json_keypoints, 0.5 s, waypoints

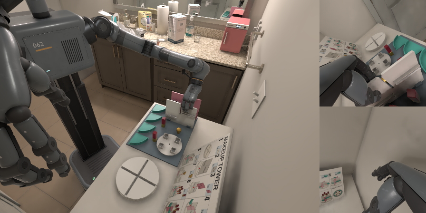R 701 -169 579, -3 23 -97, 86 -49 -14, 96, tips 17 -13 122, 29 106 123, 6 107 125, -18 107 121. L 539 411 152, 0 0 -100, -35 94 0, 14, tips 17 -29 123, 25 -59 124, 6 -60 125, -13 -40 67. Camera 910 -172 769, -52 52 -68, 69 72 3
{"right": {"points": [704.3, -196.8, 695.2, 651.4, -140.3, 586.7, 751.2, -197.2, 570.5], "thumb": [16.8, -12.7, 121.9], "index": [29.1, 106.0, 123.5], "middle": [5.6, 107.0, 124.6], "ring": [-18.0, 106.8, 121.1]}, "left": {"points": [538.5, 411.0, 271.6, 532.9, 426.6, 151.6, 544.9, 394.8, 151.7], "thumb": [17.3, -29.1, 123.3], "index": [24.6, -59.5, 124.4], "middle": [5.6, -59.8, 124.5], "ring": [-13.1, -40.2, 66.8]}}

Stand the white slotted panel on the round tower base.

{"right": {"points": [704.6, -196.6, 695.1, 651.7, -140.2, 586.6, 751.5, -197.1, 570.3]}, "left": {"points": [538.7, 411.1, 271.3, 535.6, 420.3, 151.3, 542.6, 401.6, 151.3], "thumb": [16.6, -36.6, 123.3], "index": [24.4, -51.9, 124.6], "middle": [5.6, -51.8, 124.6], "ring": [-13.1, -40.2, 66.1]}}
